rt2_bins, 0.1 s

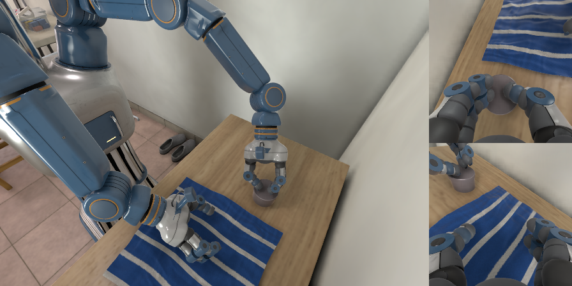R 651 20 61, 66 49 -57, 68 -72 16, 74, tips 0 -49 116, 15 47 117, -15 48 117. L 689 202 66, 43 -51 -75, -88 -42 -22, 13, tips 0 16 113, 15 -19 117, -9 -20 118. Camera 785 -110 538, -45 52 -73, 76 65 0

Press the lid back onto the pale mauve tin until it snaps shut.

0 128 128 128 128 128 128 91 128 128 128 128 128 128 128 128 128 128 128 128 128 128 128 196 128 129 128 128 128 128 127 128 128
